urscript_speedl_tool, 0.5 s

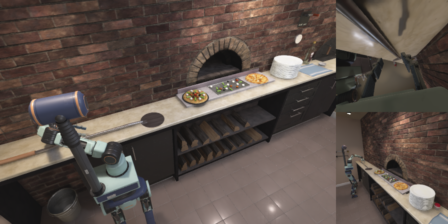R -739 976 1093, 80 53 28, -27 -9 96, 64. Base. Camera 1030, -3 60 80, 100 5 0

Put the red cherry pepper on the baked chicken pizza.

speedl(in_tool([-0.066, 0.032, 0.000, 0.33, 0.31, 0.53]), a=5)
rq_move(0)
set_base([0.000, 0.000, 0.000])
